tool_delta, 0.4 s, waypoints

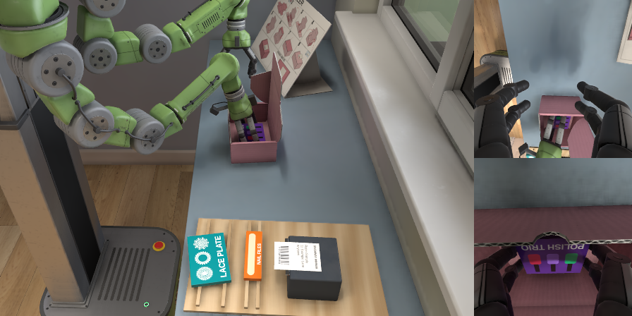R 39 856 1156, 31 95 2, -6 0 100, 95, tips 18 -56 147, 18 56 148, -18 55 148, -18 -56 148. L -4 760 1372, 1 98 -21, 100 0 7, 75, tips 18 46 147, 18 -46 146, -18 -46 146, -18 46 147. Base. Camera 1623, 0 64 77, 100 0 0

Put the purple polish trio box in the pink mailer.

R498500492500500500506t500496500i500503500m500503500r500497500 L499500500500500500499t500500499i500500500m500500500r500500499 B500500500
